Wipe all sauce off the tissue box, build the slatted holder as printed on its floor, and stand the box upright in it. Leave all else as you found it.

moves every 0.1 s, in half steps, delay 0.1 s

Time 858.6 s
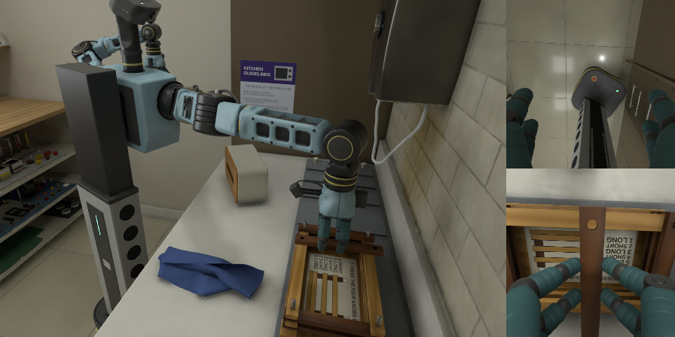C526 R543611387501600501518499598016t518485630i519517631m481516631r481484630e481559432 L397587621500600500598500483112t519566631i519434631m481434631r481566631e325557623

R499498494498502498500
hold
hold
hold
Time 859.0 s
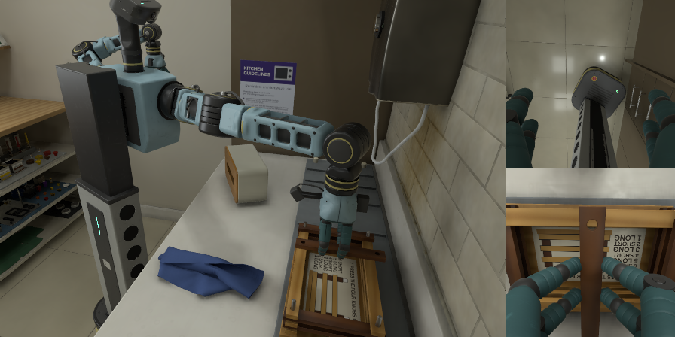C526 R543611384501600500520500598016t518485630i519517631m481516631r481484630e483560433 L397587621500600500598500483112t519566631i519434631m481434631r481566631e325557623

B496498500
B486493500
R498500498500500500500t500513495i500477489r500519491 B472486500
B460480500
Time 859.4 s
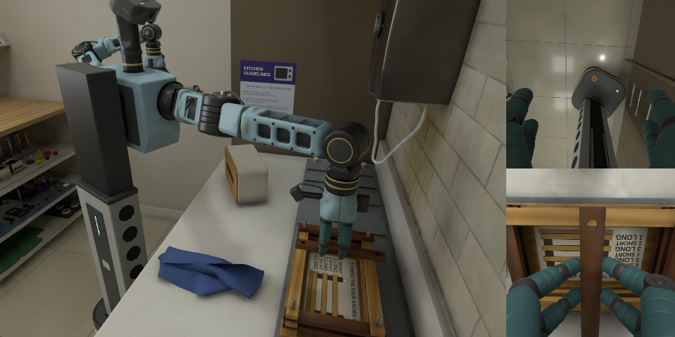C526 R543611383501600499520501598016t518485630i519517631m481516631r481484630e482560430 L396588619500600499598500483112t519566631i519434631m481434631r481566631e324557621

B453477500
B454478500
R500498502 B461481500
B473487500
